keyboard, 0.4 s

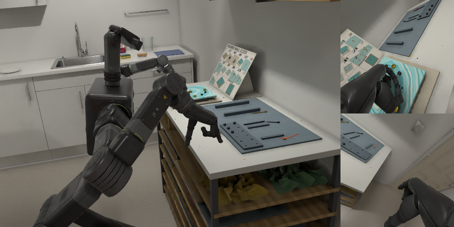R 77 459 940, 0 100 0, 100 0 9, 65, tips 15 -9 124, 15 99 126, 7 44 74, -10 40 66, -21 39 60. L 15 592 1869, 0 100 0, -96 0 29, 2, tips 18 -34 106, 20 -57 108, 7 -45 63, -10 -43 56, -22 -42 51. Base. Camera 645, -3 36 93, 100 7 0

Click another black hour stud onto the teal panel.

R> x1 L> f6 x2
